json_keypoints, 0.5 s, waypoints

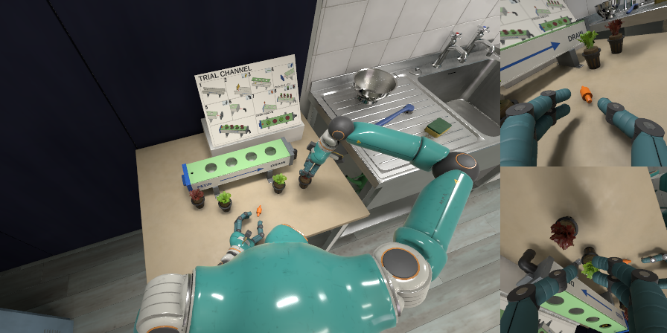R 452 -155 173, 9 28 -96, -93 36 2, 18, tips 0 -17 142, 12 19 145, -12 19 144. L 319 51 39, 86 -42 -29, -50 -80 -32, 35, tips 0 27 146, 12 -25 147, -12 -25 147. Base. Camera -73 67 933, 59 -2 -81, -6 -100 -2
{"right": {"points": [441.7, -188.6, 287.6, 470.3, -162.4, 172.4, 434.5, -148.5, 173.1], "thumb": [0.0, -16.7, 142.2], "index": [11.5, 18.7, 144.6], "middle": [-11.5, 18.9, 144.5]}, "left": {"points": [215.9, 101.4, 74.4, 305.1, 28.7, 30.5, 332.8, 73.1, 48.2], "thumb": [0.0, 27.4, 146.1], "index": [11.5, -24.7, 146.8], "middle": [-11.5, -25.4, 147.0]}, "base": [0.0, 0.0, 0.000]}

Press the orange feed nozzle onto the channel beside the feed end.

{"right": {"points": [437.6, -149.4, 273.7, 463.3, -118.5, 157.7, 411.9, -118.1, 157.9], "thumb": [0.0, -24.7, 145.2], "index": [11.5, 23.7, 146.6], "middle": [-11.5, 23.9, 146.5]}, "left": {"points": [223.8, 167.4, 77.6, 294.5, 71.3, 47.7, 329.4, 104.5, 72.8], "thumb": [0.0, 26.9, 146.1], "index": [11.5, -24.2, 146.6], "middle": [-11.5, -26.4, 146.9]}, "base": [0.0, -0.1, 0.000]}
